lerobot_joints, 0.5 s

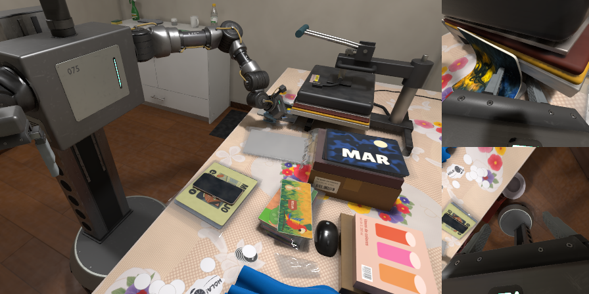R joints 161 54 -125 137 -81 44 -161, 330 -360 319, 0 0 -100, -58 -82 0, 110. L joints 91 58 -126 94 -38 -65 -44, 612 599 54, 62 65 -43, 54 -76 -37, 47. Torso joints 627. Camera 790 -480 627, -36 71 -60, 89 46 0
{"right_j1.pos": 160.8, "right_j2.pos": 53.7, "right_j3.pos": -125.4, "right_j4.pos": 136.6, "right_j5.pos": -81.4, "right_j6.pos": 44.1, "right_j7.pos": -161.5, "right_grip.pos": 100, "left_j1.pos": 91.3, "left_j2.pos": 58.0, "left_j3.pos": -125.6, "left_j4.pos": 94.3, "left_j5.pos": -37.8, "left_j6.pos": -65.3, "left_j7.pos": -44.0, "left_grip.pos": 42, "t1.pos": 627.2}

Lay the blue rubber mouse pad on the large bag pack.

{"right_j1.pos": 160.8, "right_j2.pos": 53.7, "right_j3.pos": -125.3, "right_j4.pos": 136.6, "right_j5.pos": -81.4, "right_j6.pos": 44.1, "right_j7.pos": -161.5, "right_grip.pos": 100, "left_j1.pos": 91.3, "left_j2.pos": 57.9, "left_j3.pos": -125.8, "left_j4.pos": 94.4, "left_j5.pos": -37.3, "left_j6.pos": -65.6, "left_j7.pos": -44.1, "left_grip.pos": 7, "t1.pos": 627.0}
